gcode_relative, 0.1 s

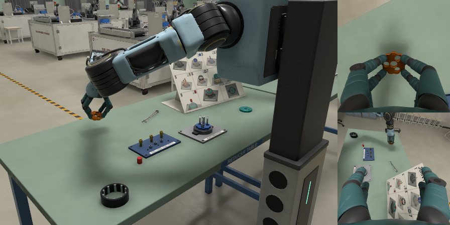R 417 -216 346, 30 76 -57, 95 -22 21, 112, tips 19 -66 131, 19 66 131, -19 66 131, -19 -66 131. L 563 285 91, 25 3 -97, -36 -93 -12, 26, tips 19 21 130, 19 -21 130, -19 -24 130, -19 24 130. Base. Camera -420 846 525, 67 -65 -37, -70 -72 -1

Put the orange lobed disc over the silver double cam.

T2 G91 G1 X0.2 Y-0.3 Z7.5 A0.1 B-1.1 C0.0 S11.3
